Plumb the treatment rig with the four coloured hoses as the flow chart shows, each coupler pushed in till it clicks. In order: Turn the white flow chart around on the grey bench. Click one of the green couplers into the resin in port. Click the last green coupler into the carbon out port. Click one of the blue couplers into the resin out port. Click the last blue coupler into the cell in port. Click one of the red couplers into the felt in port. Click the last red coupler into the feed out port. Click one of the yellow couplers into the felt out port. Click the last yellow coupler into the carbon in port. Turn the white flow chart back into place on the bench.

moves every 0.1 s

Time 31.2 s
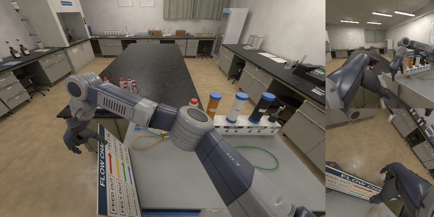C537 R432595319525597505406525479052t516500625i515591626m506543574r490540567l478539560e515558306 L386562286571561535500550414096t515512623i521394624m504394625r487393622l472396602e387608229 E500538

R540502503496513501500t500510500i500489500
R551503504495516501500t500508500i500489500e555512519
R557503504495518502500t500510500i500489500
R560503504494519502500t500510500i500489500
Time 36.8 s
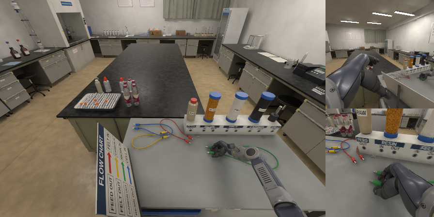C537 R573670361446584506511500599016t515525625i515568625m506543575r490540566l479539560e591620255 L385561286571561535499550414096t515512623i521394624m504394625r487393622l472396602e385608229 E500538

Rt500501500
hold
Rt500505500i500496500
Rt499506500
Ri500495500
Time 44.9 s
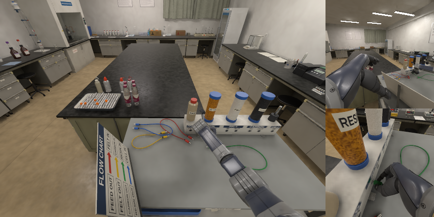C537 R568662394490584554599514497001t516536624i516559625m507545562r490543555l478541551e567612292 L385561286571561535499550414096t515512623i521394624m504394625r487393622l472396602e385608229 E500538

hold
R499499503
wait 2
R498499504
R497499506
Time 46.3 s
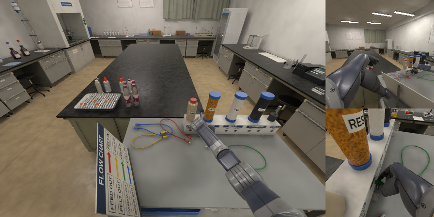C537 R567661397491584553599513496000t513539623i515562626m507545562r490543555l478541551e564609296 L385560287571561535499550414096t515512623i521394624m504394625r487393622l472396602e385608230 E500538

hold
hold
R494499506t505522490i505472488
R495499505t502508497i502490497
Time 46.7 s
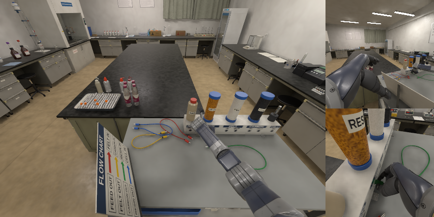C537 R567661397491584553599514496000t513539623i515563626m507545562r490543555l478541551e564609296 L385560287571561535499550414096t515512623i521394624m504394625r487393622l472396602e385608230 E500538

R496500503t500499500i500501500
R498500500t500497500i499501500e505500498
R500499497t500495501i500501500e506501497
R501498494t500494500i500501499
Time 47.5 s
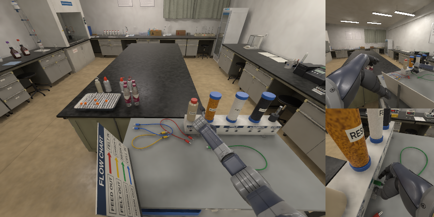C537 R567656394489583554599514498016t514527624i515571625m507544569r490541561l478540555e568611292 L385561286571561535500550414096t515512623i521394624m504394625r487393622l472396602e386608229 E500538

R499479489m499500505l500500503
R500480482t501499500m500499504r500500502l500500502
R500486472i500498500m500500502r500500502
R500492464m500500502r500500502e511517476
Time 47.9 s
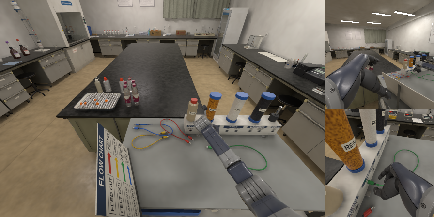C537 R566648384489583554599514498016t515526624i515569625m506543573r490541564l478540558e572615286 L385561286571561535499550414096t515512623i521394624m504394625r487393622l472396602e386608228 E500538

R500496460r500500502l501500501e509518472
R500498461r500500502e505518471
R501500469
R501501479l500499501
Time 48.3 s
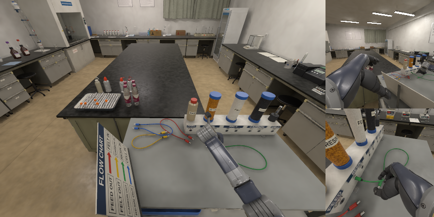C537 R566647370489583554599514498015t515526624i515569625m506543574r490541566l479540559e574622274 L385561286571561535499550414096t515512623i521394624m504394625r487393622l472396602e385608229 E500538

R500501489
hold
hold
hold
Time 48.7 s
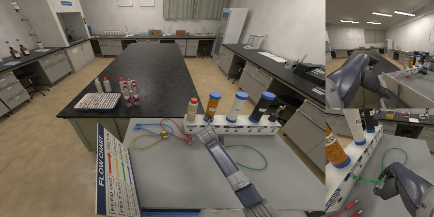C537 R566648368489583554599514498015t515526624i515569625m506543574r490541566l479539560e574624272 L385561286571561535499550414096t515512623i521394624m504394625r487393622l472396602e385608229 E500538

B500499501
B499490508
B498477520
B497468528
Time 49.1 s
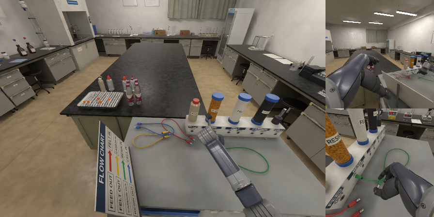C538 R567647368490584554599513498015t515526624i515569625m506543574r490541566l479539560e576624270 L386561286572561535500550413096t515512623i521394624m504394625r487393622l472396602e386608230 E500538

B497470526
B498482515
B499489510
B497483516
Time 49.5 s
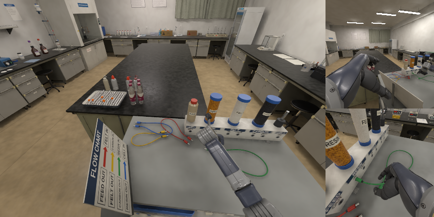C537 R565648368489583554599514498015t515526624i515569625m506543574r490541566l479539560e572623272 L385560286571561535499550414096t515512623i521394624m504394625r487393622l472396602e383608230 E500538

B495473526
B495470528
B496478519
B497488510
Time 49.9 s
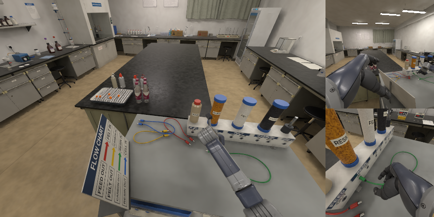C537 R566648368489583554599515498015t515526624i515568625m506543574r490541566l479539560e571624273 L386559286571561535499551414096t515512623i521394624m504394625r487393622l472396602e382608230 E500538

B496486513
B494475524
B493470529
B494476522
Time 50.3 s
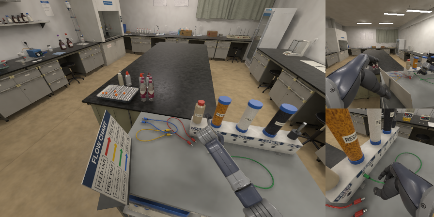C538 R567647368490584554599513498015t515526624i515568625m506543574r490541566l479539560e575623271 L386561286572561535500550413096t515512623i521394624m504394625r487393622l472396602e386608229 E500538

B497488509
hold
hold
hold
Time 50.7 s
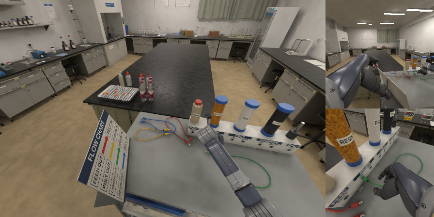C537 R565648368489583554599514498015t515526624i515568625m506543574r490541566l479539560e574623272 L385561286571561535500550413096t515512623i521394624m504394625r487393622l472396602e385608229 E500538

hold
hold
hold
hold
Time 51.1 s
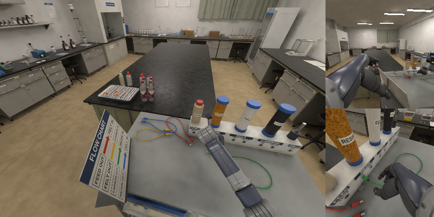C537 R566648368490583554599514498015t515526624i515568625m506543574r490541566l479539560e574624272 L386560286571561535499550414096t515512623i521394624m504394625r487393622l472396602e386608229 E500538

hold
hold
E497501
L501499498 E480504
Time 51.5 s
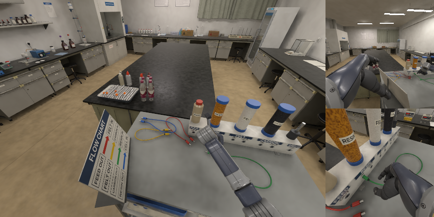C538 R565648369489584554599514499015t515526624i515568625m506543574r490541566l479539560e574623272 L385561285571561536500550413096t515512623i521394624m504394625r487393622l472396602e386608228 E500538

E450510
R503500498 E416516
E391520
E382522
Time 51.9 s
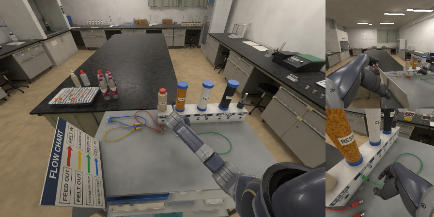C541 R510646385470583547593514534015t515526624i515568625m506543574r490541566l479539560e553622298 L372559243553561559531550419096t515512623i521394624m504394625r487393622l472396602e393606189 E479542

E390521
E414517
E448510
hold
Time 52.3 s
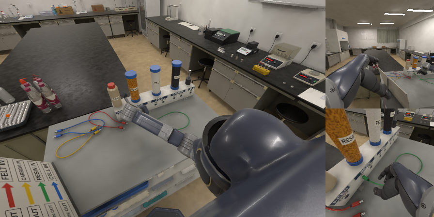C545 R455645381456583533575514564015t515526624i515568625m506543574r490541566l479539560e525621315 L375558200530561574557550435096t515512623i521394624m504394625r487393622l472396602e413605157 E459546

hold
hold
hold
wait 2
R505499500501494500500
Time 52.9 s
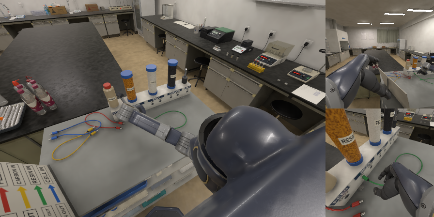C546 R452645381456583533574514566015t515526624i515568625m506543574r490541566l479539560e523621315 L375557198528561574558550436096t515512623i521394624m504394625r487393622l472396602e414605156 E458546

R509500501501487499500
R514501503502479499500
R517501503502472499500
R519501503503467499500e533507479
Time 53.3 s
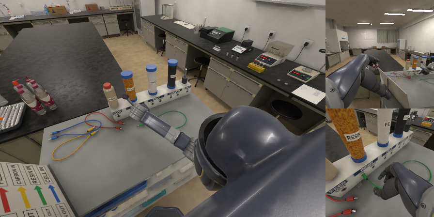C546 R457645381449584520551511585015t515526624i515568625m506543574r490541566l479539560e533624309 L375557198528561574558550436096t515512623i521394624m504394625r487393622l472396602e414605156 E458546

R520501503504465499500e533503482
R520501503504464500500e531499489
R519501504504464500500e530493499
R519503504504466500500e529487507
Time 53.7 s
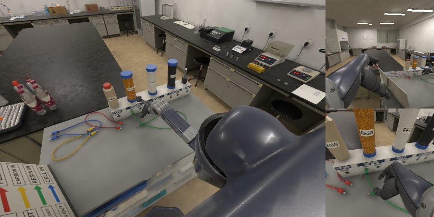C546 R465646382446584495499505600015t515526624i515568625m506543574r490541566l479539560e547624304 L375557198528561574558550436096t515512623i521394624m504394625r487393622l472396602e414605156 E458546

R517504503504469501500e526484512
R512508502503476501500
R506513500502484501500
R501517498501491501500
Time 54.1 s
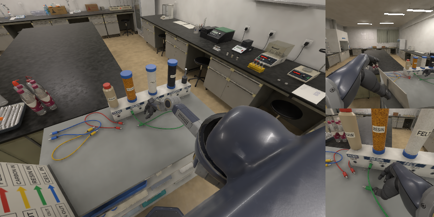C546 R469650382449584480463500593015t515526624i515568625m506543574r490541566l479539560e554619308 L375557198528561574558550436096t515512623i521394624m504394625r487393622l472396602e414605156 E458546

R499518498500496500500
R497515497
R498510498
R500505499
